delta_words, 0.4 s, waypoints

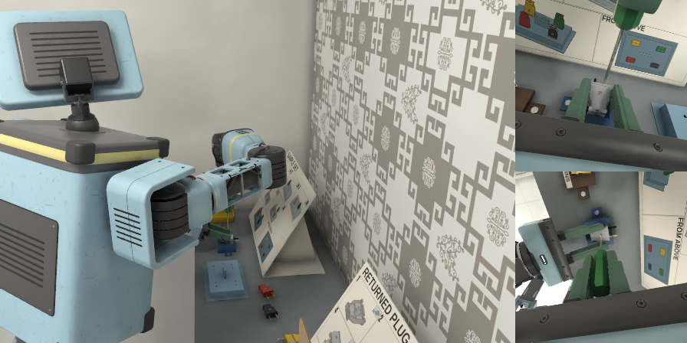R -94 653 1439, 0 100 0, 99 0 16, 18. L -99 760 1438, 92 38 11, 12 0 -99, 29. Base. Camera 812, 0 35 94, 100 -1 0

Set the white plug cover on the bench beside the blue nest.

R up 3 tipaway 0 close 18 L left 2 up 11 tipaway 0 close 29 B500500500
